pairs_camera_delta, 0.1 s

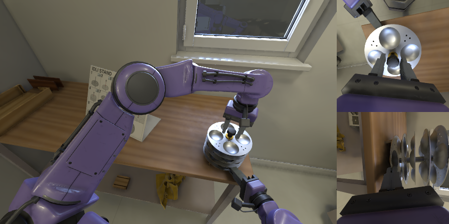R 265 238 579, -22 -37 90, -7 -92 -39, 4. L 244 76 550, 0 75 66, -86 -34 39, 41. Base. Head 27 41. Camera 1413, 0 -75 -66

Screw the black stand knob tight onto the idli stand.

R: position x=+0 y=+0 z=+0 rotation rx=-0.4 ry=+0.1 rz=-0.1 grip=-4 | L: position x=+0 y=+0 z=+0 rotation rx=+0.0 ry=-28.2 rz=-24.8
